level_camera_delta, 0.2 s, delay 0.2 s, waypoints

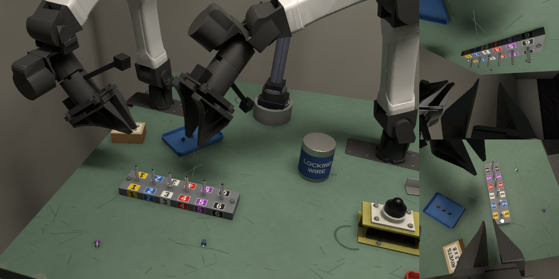R -159 453 669, 53 81 -24, -28 -10 -95, 17. L -24 455 634, -58 68 -45, 58 -4 -81, 40. Camera 577, 0 59 81, 100 0 0

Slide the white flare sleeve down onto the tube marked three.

done
